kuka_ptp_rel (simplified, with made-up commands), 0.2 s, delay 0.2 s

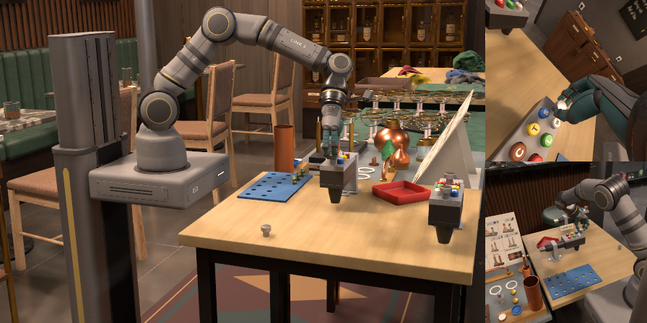R joints -31 33 -21 85 -26 73 111, 518 16 139, 0 0 -100, 1 -100 0, 15, tips 13 24 104, 21 51 106, 5 52 105. Torso joints 519. Base. Camera 857 -1341 488, -38 89 -25, 92 38 -3

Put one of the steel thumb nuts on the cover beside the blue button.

PTP_REL {A1 0.11, A2 0.36, A3 -0.08, A4 -0.53, A5 0.36, A6 0.53, A7 0.51}
GRIP(19.7)
SET_thumb({thumb_x -0.1, thumb_y -1.7, thumb_z 0.1})
SET_index({index_x 0.2, index_y 1.5, index_z 0.3})
SET_middle({middle_x 0.0, middle_y 2.1, middle_z 0.3})
